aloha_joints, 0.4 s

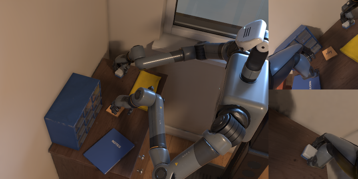R joints 33 41 -42 81 22 -62 58, 683 -276 827, 0 0 -100, 96 -28 0, 40, tips 17 18 123, 26 75 124, 6 75 124, -15 75 121. L joints 34 43 -51 121 21 -81 61, 542 67 935, 3 -1 -100, -99 14 -3, 39, tips 17 -19 123, 26 -74 125, 6 -74 124, -15 -74 121. Torso joints 673. Camera 226 942 2187, 19 -62 -76, -95 -32 3
[0.599, 0.751, -0.896, 2.119, 0.363, -1.418, 1.068, 0.41, 0.017, -0.019, 0.123, 0.026, -0.074, 0.125, 0.006, -0.074, 0.124, -0.015, -0.074, 0.121, 0.582, 0.710, -0.727, 1.409, 0.377, -1.083, 1.012, 0.42, 0.017, 0.018, 0.123, 0.026, 0.075, 0.124, 0.006, 0.075, 0.124, -0.015, 0.075, 0.121, 0.673]

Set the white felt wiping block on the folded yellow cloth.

[0.598, 0.752, -0.896, 2.120, 0.363, -1.418, 1.068, 0.41, 0.017, -0.018, 0.124, 0.026, -0.074, 0.125, 0.006, -0.075, 0.124, -0.015, -0.074, 0.121, 0.586, 0.732, -0.706, 1.466, 0.395, -1.135, 1.005, 0.26, 0.017, 0.034, 0.120, 0.025, 0.065, 0.123, 0.006, 0.071, 0.123, -0.015, 0.072, 0.120, 0.673]
